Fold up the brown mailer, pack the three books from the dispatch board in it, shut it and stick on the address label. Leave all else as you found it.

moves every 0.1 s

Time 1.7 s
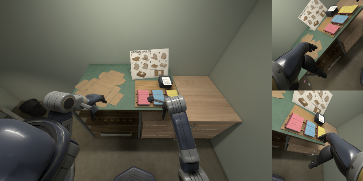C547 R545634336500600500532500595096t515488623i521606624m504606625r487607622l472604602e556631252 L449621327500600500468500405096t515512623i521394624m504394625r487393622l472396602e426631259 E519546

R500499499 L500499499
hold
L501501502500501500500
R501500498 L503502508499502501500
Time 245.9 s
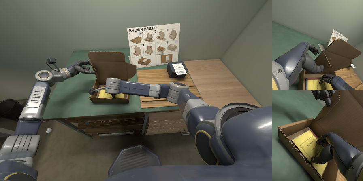C555 R461639346497600504466495594057t515510625i521583625m504583625r488584621l472586609e550601319 L435608369593534514515500401048t515486624i524422625m506422625r490460566l478461560e397606260 E486554

L507501499500502500500t500501500i500505500m500505500e498498501
L507501499i500505500m500505500
L507500499500501500500i500505500m500505500
Rt504500500 L507501499500502500500i500505500m500505500
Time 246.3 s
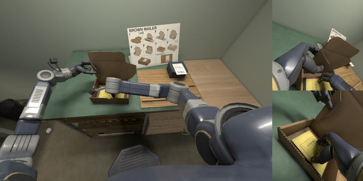C555 R461639346497600504466495594058t515510625i521583625m504583625r488584621l472586609e550601319 L438608368593534511512500401041t514486624i524430625m506430625r490460566l478461560e396605260 E486554

L507500499500502500500i500505500m500505500
L507501498i500505500m500505500
L507501498500501500500i500505500m500505500
L506501499500502500500i500505500m500505500
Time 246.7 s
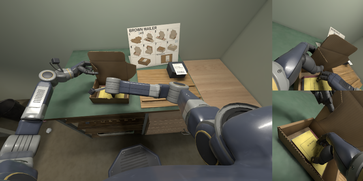C555 R461639346497600504466495594058t515510624i521583625m504583625r488584621l472586609e550601319 L440608367593534509510500400036t514487624i524436625m506436626r490460566l478461560e397606260 E486554

L507500499i500505500m500501500
L505500499500501500500i500505500
Rt503501501 L503501499t501492500i500502499m500503499
Lt502479497i499508497m500510496r500500498l501499498
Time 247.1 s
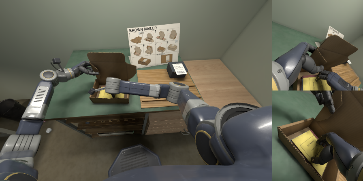C555 R461639346497600504466496594058t515510624i521583625m504583625r488584621l472586609e550601318 L442608367594534507508500400033t514486624i524439626m506437625r490460566l478461560e397606260 E486554

Lt504468492i498513494m499514493r500500497
Lt503470492i497515494m499515493r500500497l501500497
L502500500t502479493i497516494m499517493r500500497l501500498
Lt501485495i497514495r500499497l500500498
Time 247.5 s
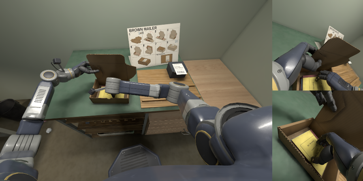C555 R461639346497600504466496594058t515510624i521583625m504583625r488584621l472586609e550601318 L442608366594535507508500400004t516465621i523447623m505446623r490460562l479461556e397606260 E486554

Lt501484494i497515495m499516493l500500498
Lt502481493i497515494m499517492r500499497l500500498
Lt502479493i498516494r500499497l500499498
Lt502478492i499514494m497515492l500499498
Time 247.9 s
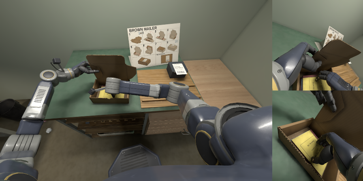C555 R461639346497600504466495594058t515510624i521583625m504583625r488584621l472586609e550601318 L442608366594534507508500400003t514468622i521450624m507449624r490459559l479460554e397606260 E486554

hold
Lt502476491i496511494r500499499l500499498
Lt501488496i498506497m499507496l500500499
Lt501500500i501500500m501500500r500500501l500500501
Lt500502500i501499500m500499500r500501501
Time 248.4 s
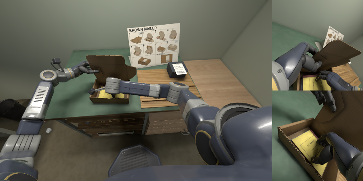C555 R461639346497600504466495594058t515510624i521583625m504583625r488584621l472586609e550601318 L442608366594534507508500400004t514469623i523451624m507449624r490458557l478459552e397606260 E486554

Lt500503500i501498500m500498500
Lt500503500i500497500m500497500
Lt500507501i501489501m500487500r500500502l500500501
Lt501516501i500476500m500476500r500501504l501501504
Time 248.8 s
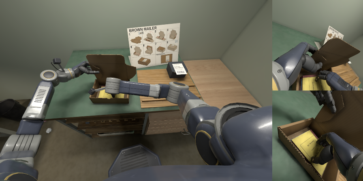C555 R461639346497600504466495594057t515510624i521583625m504583625r488584621l472586609e550601318 L442608366594534507508500400020t514476623i524442625m507439625r490459559l478459554e397606260 E486554

Lt501517501i500479500m499480500r500501505
Lt502514500i499487500m499490500r499500505l500500503
Lt502508500r499500506l500500502
L500501500m500501501
